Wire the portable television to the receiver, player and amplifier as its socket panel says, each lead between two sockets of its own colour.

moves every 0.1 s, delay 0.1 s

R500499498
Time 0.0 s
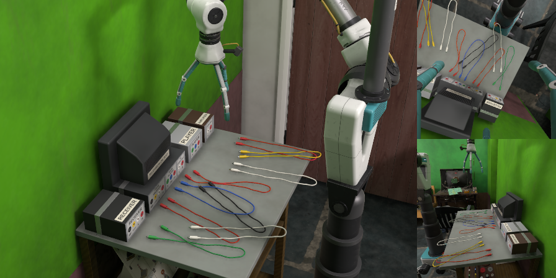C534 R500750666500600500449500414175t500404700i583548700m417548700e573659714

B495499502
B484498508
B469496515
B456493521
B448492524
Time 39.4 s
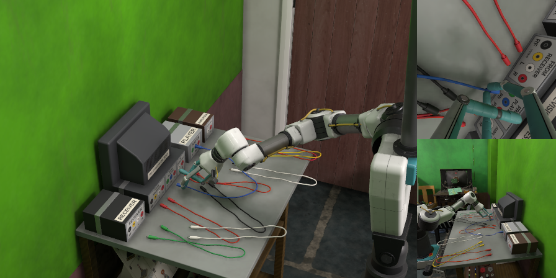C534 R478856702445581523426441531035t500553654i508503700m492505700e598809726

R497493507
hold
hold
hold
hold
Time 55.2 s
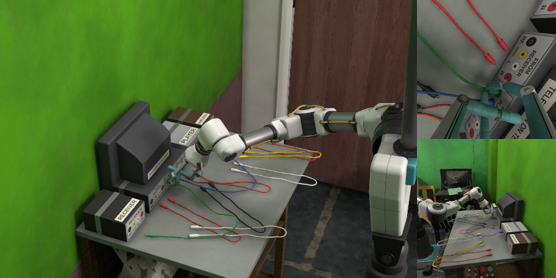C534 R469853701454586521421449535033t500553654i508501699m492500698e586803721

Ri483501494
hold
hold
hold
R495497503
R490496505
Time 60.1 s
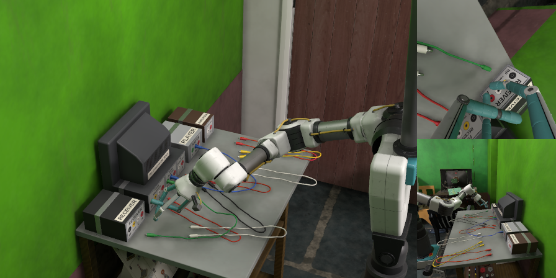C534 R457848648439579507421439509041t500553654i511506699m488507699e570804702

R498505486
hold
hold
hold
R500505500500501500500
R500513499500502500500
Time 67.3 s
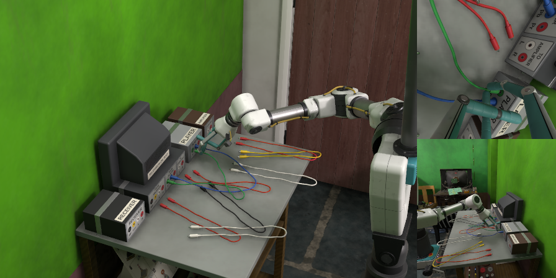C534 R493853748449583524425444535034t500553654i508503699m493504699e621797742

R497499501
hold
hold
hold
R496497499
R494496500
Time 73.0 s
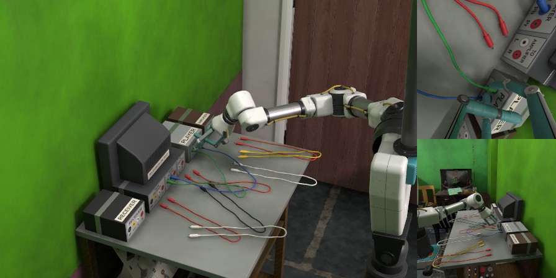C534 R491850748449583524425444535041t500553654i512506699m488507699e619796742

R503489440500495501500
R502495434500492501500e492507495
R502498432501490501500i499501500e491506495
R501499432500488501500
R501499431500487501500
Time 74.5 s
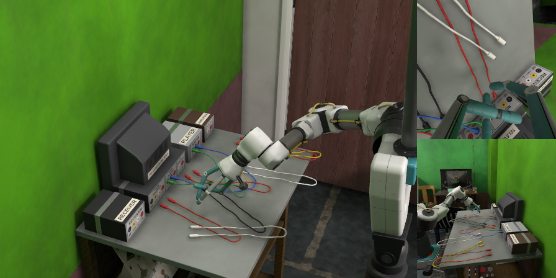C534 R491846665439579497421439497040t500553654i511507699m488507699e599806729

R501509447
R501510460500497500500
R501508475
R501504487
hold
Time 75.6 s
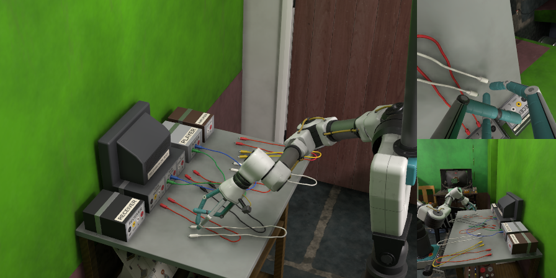C534 R491852643439579494422438492040t500553654i511507699m488507699e590814717

R500525497500504500500e505513493
R500519498e505509496
hold
R501505499
hold
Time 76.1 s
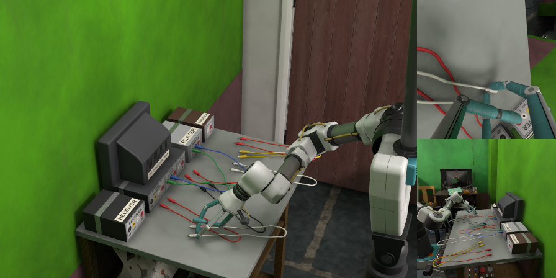C534 R491861643439579497421438496040t500553654i511507699m488507699e592818715

hold
R500499499
hold
hold
Ri494496499m507496499
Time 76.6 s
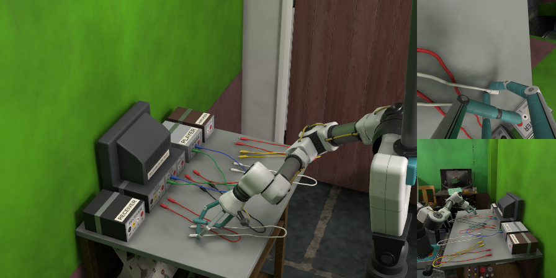C534 R491862643439579497421438496040t500553654i511507699m488507699e592818715

hold
Ri494496499m507496499
Ri494497499m508496498
Ri493498499m509496497
Ri492498498m510496496
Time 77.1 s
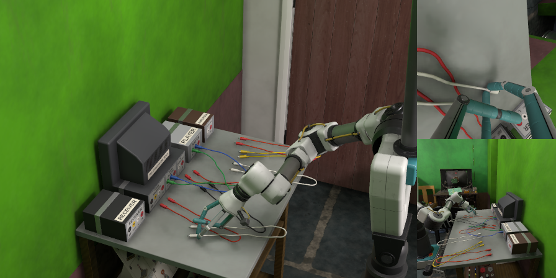C534 R491862643438579497421438496035t500553654i508504699m492504699e592818715

Ri490498497m511497496
Ri488498496
Ri488499496m512498496
Rm512499496
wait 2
R500499499
hold
R500498499
R500496499
R499490499
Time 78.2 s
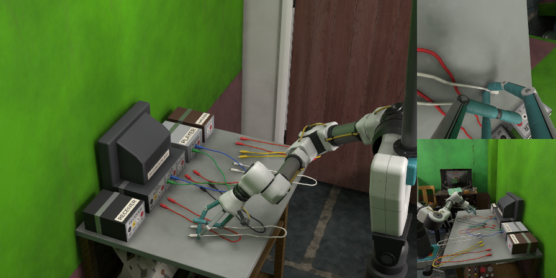C534 R491862643439579497421438496035t500553654i508504700m492504699e592818715

R496483499500501500500
R482481500500506500500
R466482501500512500500
R455486501501518499500e464492468
R451490501500521499500e461492461
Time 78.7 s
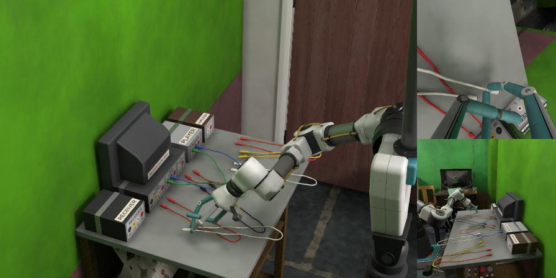C534 R486856643439579500421439501035t500553654i508504700m492504699e587816712

R451493501500523499500e462491457
R451494501500523500500e463490455
R451494503501521500500
R452494504501517500500
R462495505
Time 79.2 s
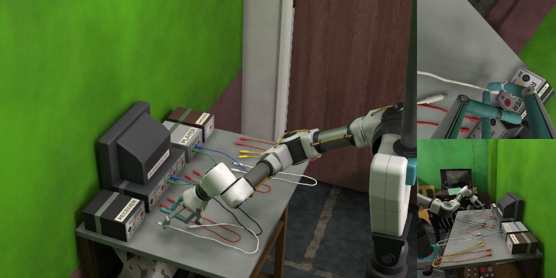C534 R462853646444580521425440528035t500553654i508504700m492504699e570812694

R474496504500505501500
R487498503
hold
hold
hold
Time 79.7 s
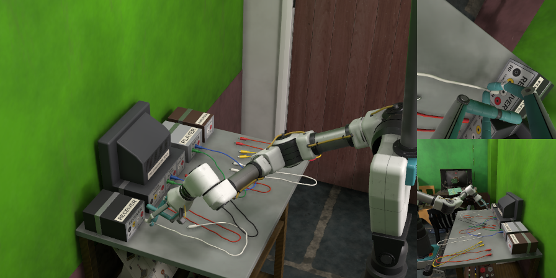C534 R453853648445580525427440533035t500553654i508504700m492504699e565809686

R500499499
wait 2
R497499501500499499500
R494499502499498498500
R492499503499498497500
R491499503498498497500
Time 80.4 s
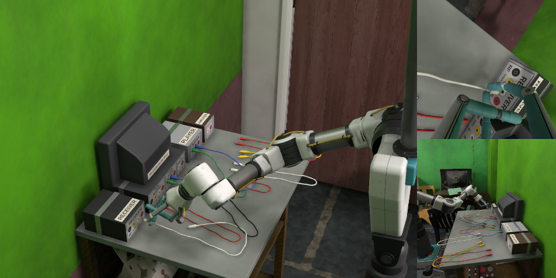C534 R452853649445580524426440532035t500553654i508504700m492504699e564808686

R492499502
R494499502
R495499501
R496499501
hold
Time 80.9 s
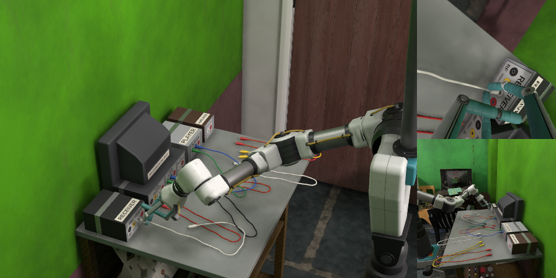C534 R449853650447582521424443532035t500553654i508504699m492504699e563806685

hold
hold
R497498501
R496498502501500500500
R496498502
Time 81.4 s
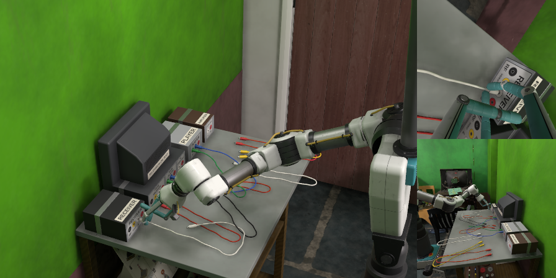C534 R449853650447582521424443532034t500553654i508503699m492502699e563806684

Ri488502497m511502497
Ri489503497
hold
hold
Ri486499495m514499495
Ri481499493m519500493
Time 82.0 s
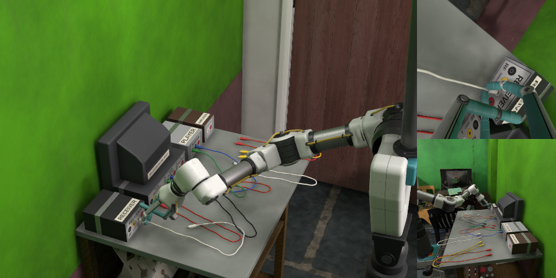C534 R448853651448582522424443531033t500553654i508500698m492500698e562805684

Ri480502493m521502493
Ri479502493m521502493
hold
Ri483501494m517501494
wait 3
R493497503
R488496505e494491496
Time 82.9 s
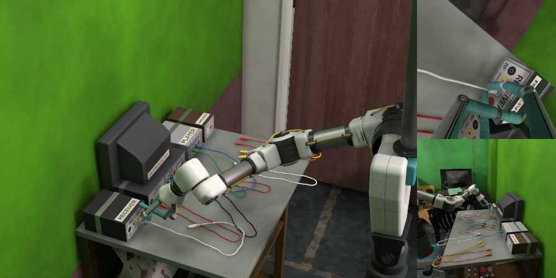C534 R448853651448582522424443531033t500553654i508500698m492500698e562805684

R483495507i483503495m517503495e493488495
R483496509i484505496m516507496
R485497508i484509497m513511498
R490498508i482508496m516510497
R497500505
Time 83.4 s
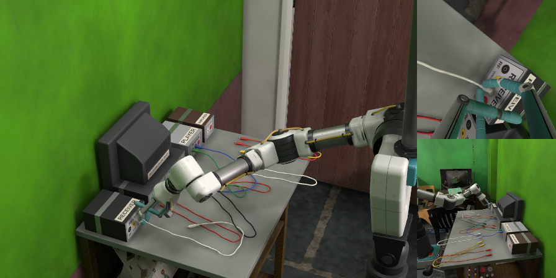C534 R444852651448583521423444531039t500553654i509492696m493489694e560802682

R504501501
R508502499
R509502498
R506501499
hold
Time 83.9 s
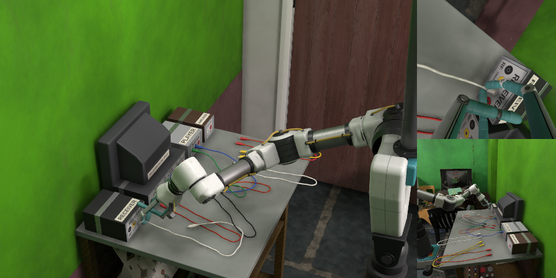C534 R446852651448582521424443531034t500553654i509499698m493497697e561804683

hold
hold
R496499504
R491499508
R484497511
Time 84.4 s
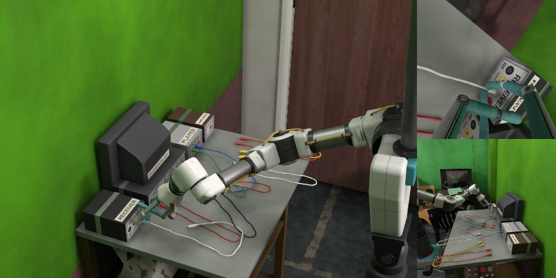C534 R446852651448582521424443531034t500553654i509499698m493497697e561804684

R480496513
R482497512
R488498508
R498499503
R505501500
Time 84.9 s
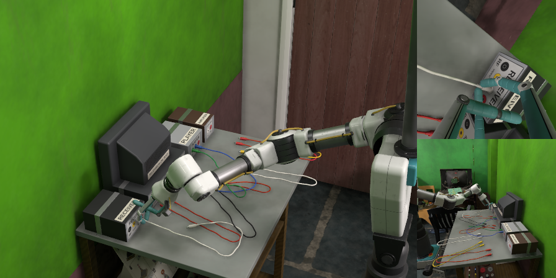C534 R443852653448583521423444531043t500553654i509488694m493487694e560802681

R510502497
R511502496e504504507
hold
R504499499
hold
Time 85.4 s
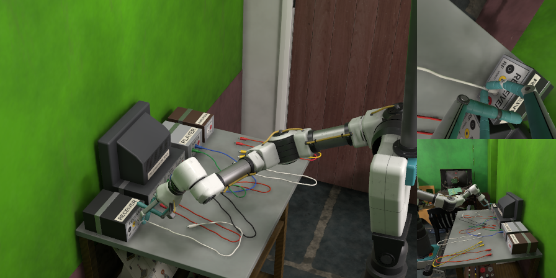C534 R446853652448582522424443531033t500553654i509500698m493499698e561804684

hold
hold
Ri507504500m490506500
Ri510506500m488507499
Ri513508500m488506499
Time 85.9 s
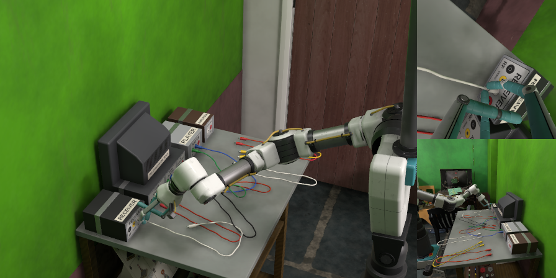C534 R446853652447582522424443531036t500553654i511502698m491502697e561804684

Ri508505500m495502500
Ri497500501m503500502
Ri492498501m506500502
Ri492498501m505500502
Ri495499500m503500501
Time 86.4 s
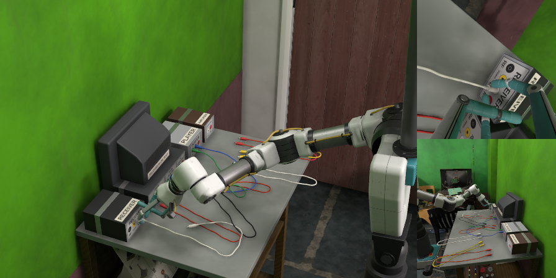C534 R446853652447582522424443531045t500553654i517507699m485506698e562804684

hold
hold
R503493498i498501501
R506487499i497501501
R513481509500504501500
R521480522501508502500i500499500
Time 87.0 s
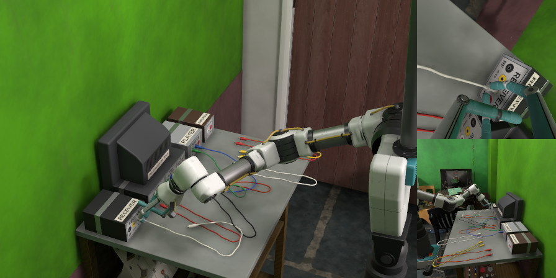C534 R447851652447582522424443531041t500553654i511507700m488506699e562804685

R526486536502513502500
R529494545502516503500e517509526
R528503546502517503500e518511525
R526508542502515503500e519511523
R521510531
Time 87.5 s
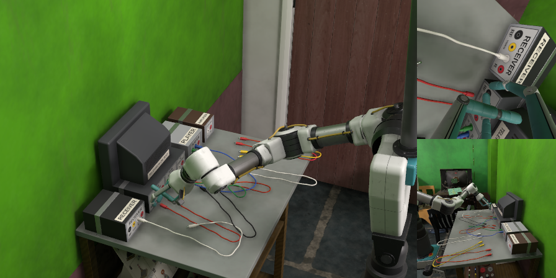C534 R457847667449580532433440543040t500553654i511506700m488506699e568807695

R514508521501505501500
R508505510
R504502504
hold
hold
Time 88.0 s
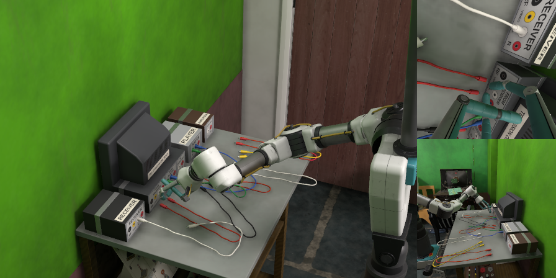C534 R463850677451579537438438548040t500553654i511506700m488506699e573810700

hold
R500505499
R500512499
R500522499
R500528498
R500526498
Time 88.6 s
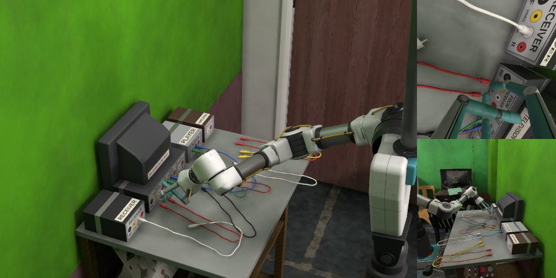C534 R463853677451579538438438548040t500553654i511506700m488506699e573811700

R500519498
R500510499
hold
hold
hold
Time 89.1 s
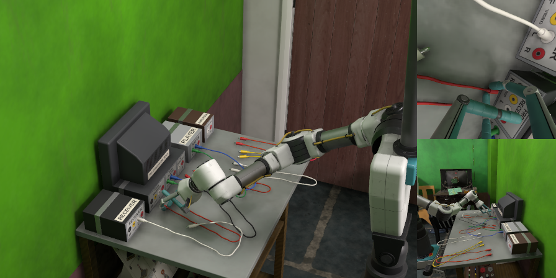C534 R463862677451579538438438548040t500553654i511506700m488506699e575815698

Ri492496498m507497499
hold
Ri493496498m507496499
Ri492496497m508496498
Ri490496496m509496497
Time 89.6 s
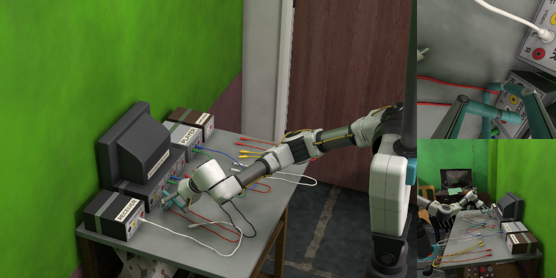C534 R463862677451579538438438548035t500553654i508503699m491504699e575815698

R501499499500500499500i489496496m511497496
Ri489498496m512498496
Ri488499496m512499496
Ri487500496m513500496
hold
hold
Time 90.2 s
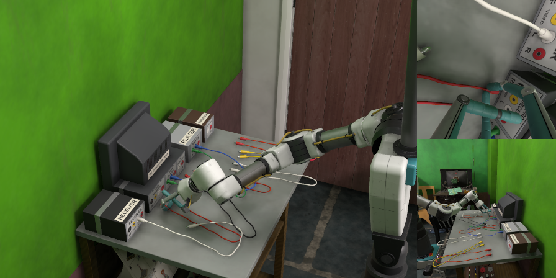C534 R463862677451579537437439548034t500553654i508503699m492504699e575815698

hold
R500498499
R500497499
R501495499
R503490498
R506483496e499494505
R509471490500496500500e498490509
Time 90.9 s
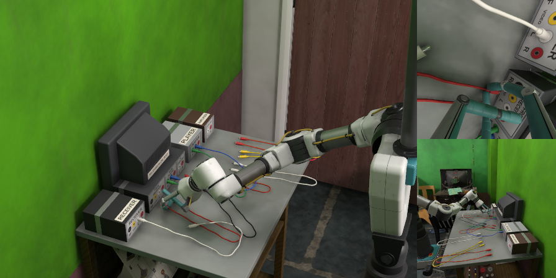C534 R463860677451579537437439548035t500553654i508504699m492504700e575814698

R509463482500492499500e497487509
R500467467499487498500e491487500
R489480455499484497500e485488488
R480494451499485498500e482491479
R477504457499488498500e483494476
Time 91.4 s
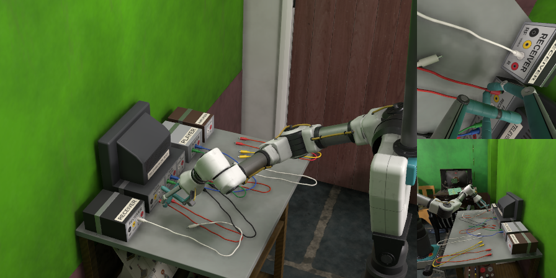C534 R463849665448580529429441539035t500553654i508504699m492505700e572810699

R481509470e488497479
R485509483e492499485
R492507492
hold
hold
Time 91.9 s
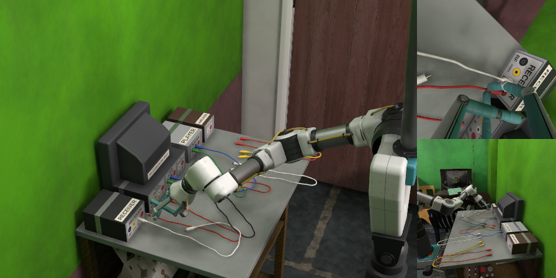C534 R456853655447581524426442533035t500553654i508504699m492505700e567808691

hold
hold
hold
R497500500499501499500
R494500501499502498500
R491501501498503497500
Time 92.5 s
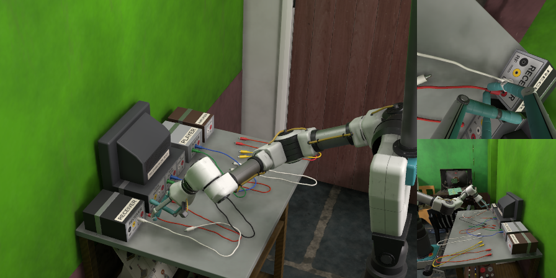C534 R456853655447582524426442534035t500553654i508504699m492505700e566808691

R491501501498503497500
R492500502
R494499502
R495499501
R496498501
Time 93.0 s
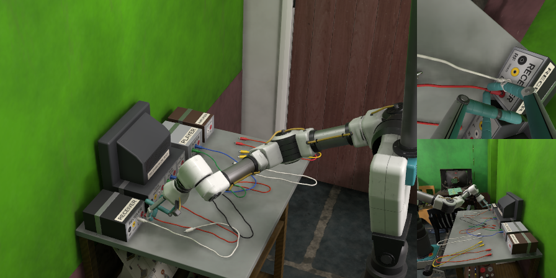C534 R452854656451584524425446537035t500553654i508504699m492505700e564806688

hold
hold
hold
hold
R497497501
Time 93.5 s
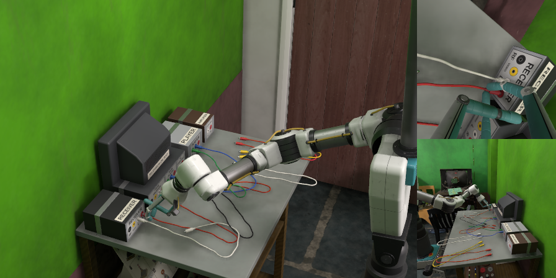C534 R451854656451584523425446537034t500553654i507502699m492503699e564806687

R496495502
R496495502
Ri488503497m513502497
Ri489504497
R498498501m512504497
